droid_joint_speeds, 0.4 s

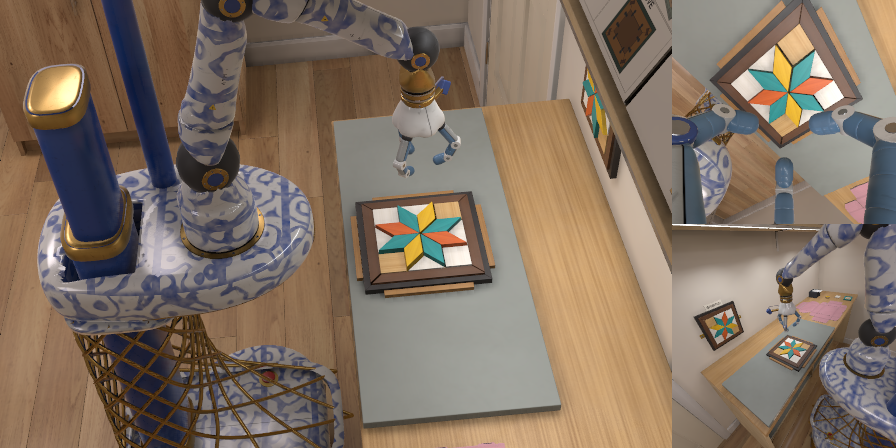R joints -16 9 -12 115 2 56 70, 437 28 1013, 0 -1 -100, 38 -92 1, 50, tips 0 -33 134, 29 16 134, -28 17 134. Torso joints 528. Base. Camera 283 -1316 2230, 0 70 -71, 100 -6 -7

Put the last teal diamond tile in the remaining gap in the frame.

done
